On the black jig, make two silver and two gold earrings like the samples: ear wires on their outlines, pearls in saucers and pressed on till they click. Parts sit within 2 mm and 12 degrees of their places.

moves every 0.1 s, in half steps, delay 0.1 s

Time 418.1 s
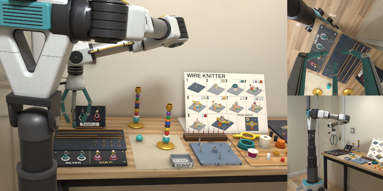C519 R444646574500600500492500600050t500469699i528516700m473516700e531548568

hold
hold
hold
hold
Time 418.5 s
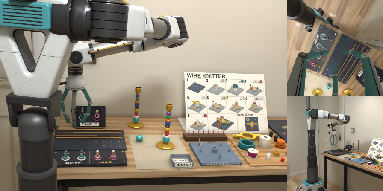C519 R444646574500600500492500600050t500469699i528516700m473516700e531548568

hold
hold
hold
hold
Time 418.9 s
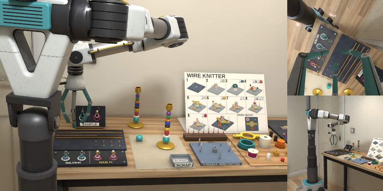C519 R444646574500600500492500600050t500469699i528516700m473516700e531548568

done
